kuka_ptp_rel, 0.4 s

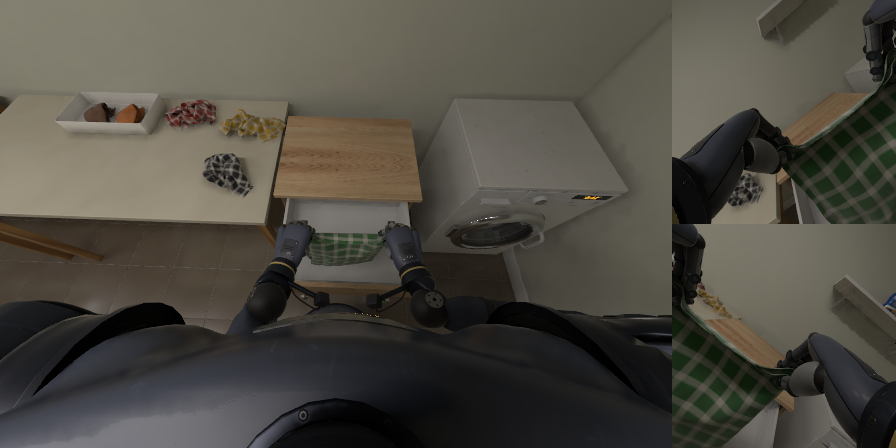R joints 3 53 -74 135 -57 -68 89, 347 -130 1050, 56 10 -82, 81 14 57, 0, tips 15 37 126, 23 51 126, 3 53 127, -13 47 122, -28 49 109. L joints -36 12 -28 132 -39 -28 33, 353 71 1050, 55 -14 -82, -80 20 -57, 0, tips 17 -40 124, 21 -51 126, 3 -47 125, -12 -47 122, -28 -49 110. Torso joints 916. Base. Head 0 64. Camera 112 1 1605, 44 0 -90, 0 -100 0

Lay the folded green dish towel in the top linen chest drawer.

R: PTP_REL {A1 -2.01, A2 -1.31, A3 -1.49, A4 -3.52, A5 -2.65, A6 0.17, A7 2.35}
L: PTP_REL {A1 -3.28, A2 -1.52, A3 1.76, A4 -3.51, A5 -2.64, A6 4.94, A7 1.94}
